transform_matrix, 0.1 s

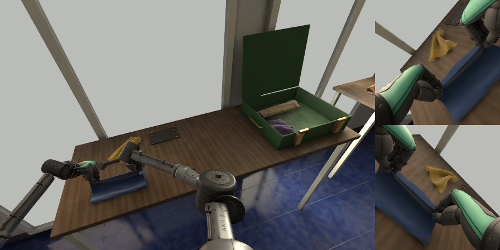R 607 -71 50, -9 0 -100, 99 14 -9, 0, tips 15 41 125, 19 52 126, 2 46 125, -12 47 122, -27 49 109. L 620 100 49, -9 2 -100, -96 27 9, 0, tips 14 -38 125, 20 -50 125, 3 -47 125, -13 -47 121, -27 -49 109. Base. Camera 60 -213 700, 75 -17 -63, -29 -95 -8
right matrix: -0.142 0.986 -0.088 0.607 0.990 0.143 -0.004 -0.071 0.009 -0.088 -0.996 0.050; gripper: 0.000; thumb: 0.015 0.041 0.125; index: 0.019 0.052 0.126; middle: 0.002 0.046 0.125; ring: -0.012 0.047 0.122; little: -0.027 0.049 0.109
left matrix: -0.269 -0.959 -0.091 0.620 -0.963 0.268 0.018 0.100 0.007 0.093 -0.996 0.049; gripper: 0.000; thumb: 0.014 -0.038 0.125; index: 0.020 -0.050 0.125; middle: 0.003 -0.047 0.125; ring: -0.013 -0.047 0.121; little: -0.027 -0.049 0.109
base: 0.000 0.000 0.000

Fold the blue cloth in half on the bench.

right matrix: -0.151 0.981 -0.123 0.615 0.989 0.150 -0.012 -0.074 0.006 -0.123 -0.992 0.041; thumb: 0.018 0.071 0.110; index: 0.020 0.033 0.118; middle: 0.005 0.039 0.121
left matrix: -0.260 -0.957 -0.131 0.627 -0.966 0.258 0.036 0.102 0.000 0.136 -0.991 0.040; thumb: 0.018 -0.069 0.110; index: 0.019 -0.034 0.118; middle: 0.005 -0.038 0.121
